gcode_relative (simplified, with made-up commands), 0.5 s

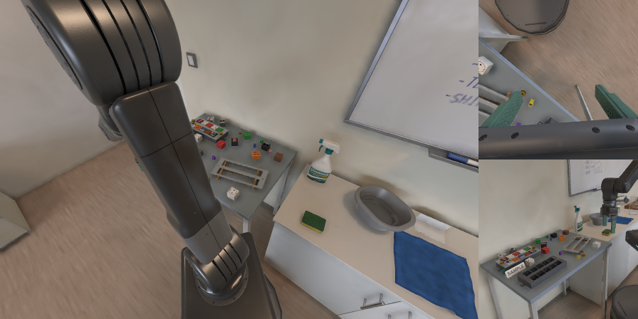R 409 152 247, 0 0 -100, 0 100 0, 110. Base. Head -14 45. Camera -93 -23 743, 69 -16 -71, -23 -97 0

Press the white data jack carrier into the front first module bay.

G91 G1 X2.2 Y4.6 Z-1.3
M100 (base) 55.2 92.2 6.4
